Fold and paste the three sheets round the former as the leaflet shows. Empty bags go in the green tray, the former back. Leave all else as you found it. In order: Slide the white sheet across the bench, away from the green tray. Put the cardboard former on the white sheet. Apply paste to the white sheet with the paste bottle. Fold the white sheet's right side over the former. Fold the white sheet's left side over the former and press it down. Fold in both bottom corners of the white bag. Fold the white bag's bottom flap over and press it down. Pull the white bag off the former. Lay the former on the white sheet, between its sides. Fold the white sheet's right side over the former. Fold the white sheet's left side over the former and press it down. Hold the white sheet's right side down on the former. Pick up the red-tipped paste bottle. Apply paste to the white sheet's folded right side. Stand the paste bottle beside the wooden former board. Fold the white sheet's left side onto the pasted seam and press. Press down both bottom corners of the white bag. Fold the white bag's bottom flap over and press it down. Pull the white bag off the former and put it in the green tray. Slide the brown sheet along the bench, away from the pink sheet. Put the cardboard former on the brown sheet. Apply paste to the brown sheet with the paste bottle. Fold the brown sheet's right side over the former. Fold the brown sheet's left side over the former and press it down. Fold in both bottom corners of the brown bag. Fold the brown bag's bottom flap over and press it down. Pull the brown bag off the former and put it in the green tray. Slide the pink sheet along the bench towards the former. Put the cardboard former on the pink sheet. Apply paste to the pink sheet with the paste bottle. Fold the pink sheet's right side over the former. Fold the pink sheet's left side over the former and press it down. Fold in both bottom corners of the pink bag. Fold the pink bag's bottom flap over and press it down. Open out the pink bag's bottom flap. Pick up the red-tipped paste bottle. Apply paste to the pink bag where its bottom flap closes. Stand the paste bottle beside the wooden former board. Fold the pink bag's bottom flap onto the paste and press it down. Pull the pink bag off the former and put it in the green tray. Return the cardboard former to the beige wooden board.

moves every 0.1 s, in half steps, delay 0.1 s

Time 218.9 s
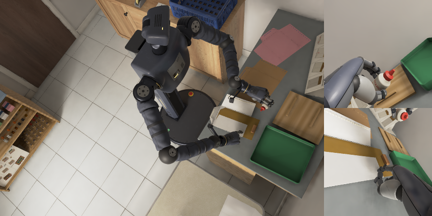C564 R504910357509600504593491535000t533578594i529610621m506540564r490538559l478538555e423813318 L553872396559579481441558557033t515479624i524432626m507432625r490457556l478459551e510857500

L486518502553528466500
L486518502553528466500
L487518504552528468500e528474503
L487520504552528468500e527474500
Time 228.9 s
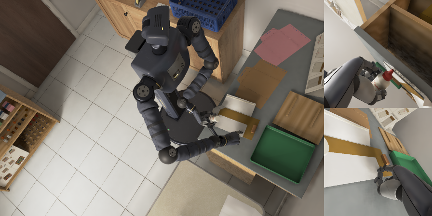C564 R504910357509600504593491535000t533578594i529610622m506540564r490538559l478538555e423813318 L478897388599513496508467594033t515479624i524431625m506431625r490457556l478459551e482871473

L518458504501500507500e527492505
Ri499493502 L526452506500500509500
L537448503501500507500
L541446498501500507500
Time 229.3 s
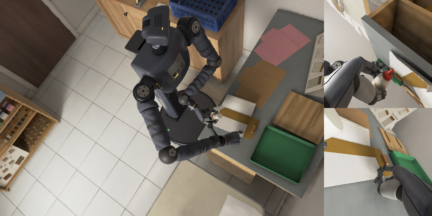C564 R504910357509600504593491535000t533578594i529610621m506540564r490538559l478538555e423813318 L482888389598518496510467594033t515479624i524431625m506431625r490457556l478459551e486870474

L542450496501500507500
L536460496499500506500
L520478496
L506492496
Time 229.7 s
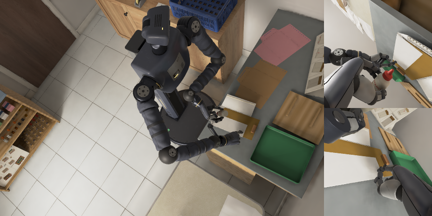C564 R504910357509600504593491535000t533578594i529610621m506540564r490538559l478538555e423813318 L490878389597523496512467594033t515479624i524431625m506431625r490457556l478459551e493868475

Ri499494502 L501500498
hold
hold
hold
hold
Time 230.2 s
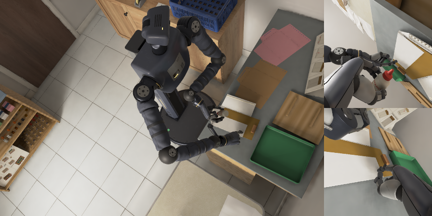C564 R504910357509600504593491535000t533578594i529610621m506540564r490538559l478538555e423813318 L490878388597523496512467594033t515479624i524431625m506431625r490457556l478459551e493867475

L502500501
hold
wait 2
L497516514502500496500
L494534530501500494500
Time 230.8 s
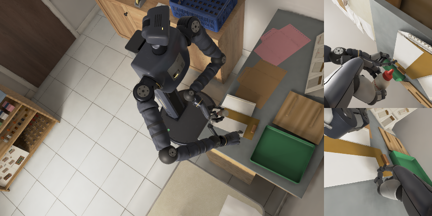C564 R504910357509600504593491535000t533578594i529610621m506540564r490538559l478538555e423813318 L490878389597522496512467594033t515479624i524431625m506431625r490457556l478459551e493868476

L492546538500500491500e501504534
L491550540498500490500e500504531
L490552533500500491500e494506526
L490548520499500493500e487506516
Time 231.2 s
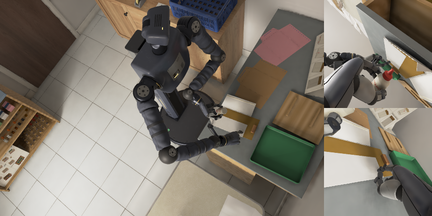C564 R504910357509600504593491535000t533578594i529610621m506540564r490538559l478538555e423813318 L488889397599516496509467594033t515479624i524431625m506431625r490457556l478459551e492869483

L493540510500500496500e487504507
L493532505501500498500e490504502
L495524502t501488498m500508497
L495520497
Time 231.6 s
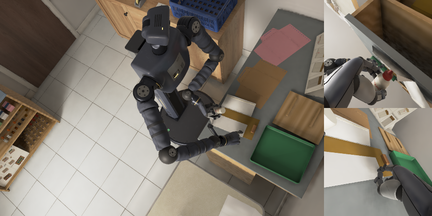C564 R504910357509600504593491535000t533578594i529610621m506540564r490538559l478538555e423813318 L486896400599512496508466594033t515479624i524431625m506431625r490457556l478459551e490869484

L495514493
L493508487
L491504482
L490502479
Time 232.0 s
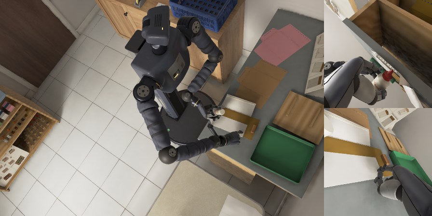C564 R504910357509600504593491535000t533578594i529610621m506540564r490538559l478538555e423813318 L485899398599512496508466594033t515479624i524432625m506432625r490457556l478459551e488870482

L490500479
L490500479
L492500480
L490500479
